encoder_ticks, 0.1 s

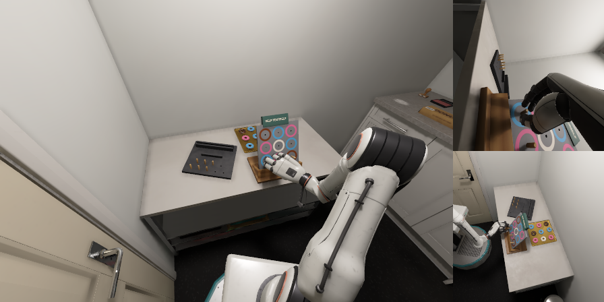R joints 26 42 118 -49 -98 6, 651 8 112, 81 32 -49, -2 85 53, 16, tips 22 48 177, 34 85 178, 9 85 178, -14 56 92, -30 56 81. Torso joints 529. Base. Head 8 45. Camera 23 167 799, 71 10 -70, 13 -99 0
2348,2522,3392,1492,933,2111,16,22,48,177,34,85,178,9,85,178,-14,56,92,-30,56,81,529,0,0,2048,2136,2555

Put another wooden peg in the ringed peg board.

2361,2503,3412,1482,927,2113,16,22,48,177,34,86,178,9,85,178,-14,57,93,-31,56,83,529,0,0,2048,2136,2555
